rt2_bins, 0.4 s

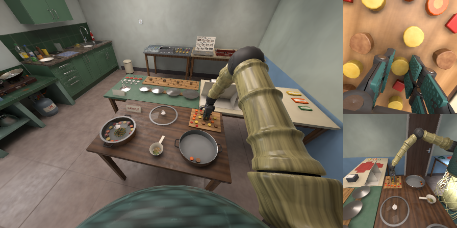R 867 -359 40, -1 0 -100, 98 -21 -1, 28. Camera 133 -4 802, 72 -3 -69, -4 -100 0

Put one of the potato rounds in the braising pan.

0 124 131 156 128 128 126 195
